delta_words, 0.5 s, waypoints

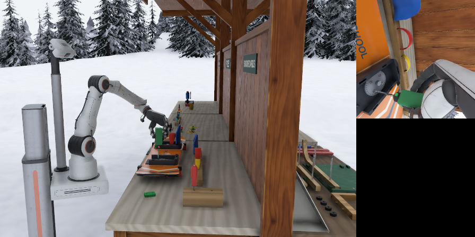R -120 460 1991, 1 66 -75, 100 5 6, 36, tips 11 33 176, 30 90 177, 6 92 177, -17 94 173, -38 93 154. Base. Camera 677, 0 17 99, 100 0 0

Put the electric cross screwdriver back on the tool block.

R left 5 up 2 near 1 tipaway 1 ccw 1 close 15t511534490i500488497m500494498r500495499l499500500 B500500500
